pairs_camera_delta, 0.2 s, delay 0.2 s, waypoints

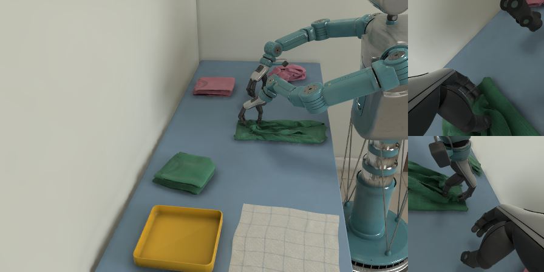R 263 -208 2019, 4 86 51, -82 32 -48, 43, tips 15 18 124, 21 76 126, 4 76 126. L 218 -67 1912, 4 86 51, 99 4 -14, 44, tips 15 -17 124, 21 -76 125, 4 -76 125. Base. Camera 966, -4 -86 -52

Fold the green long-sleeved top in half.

R: position x=+0 y=+0 z=+0 rotation rx=+0.0 ry=-0.4 rz=-0.3 grip=+1 thumb thumb_x=+0 thumb_y=+0 thumb_z=+0 index index_x=+0 index_y=-1 index_z=+0 middle middle_x=+0 middle_y=+0 middle_z=+0 | L: position x=+0 y=+0 z=+0 thumb thumb_x=+0 thumb_y=+0 thumb_z=+0 index index_x=+0 index_y=-2 index_z=+0 middle middle_x=+0 middle_y=+1 middle_z=-1
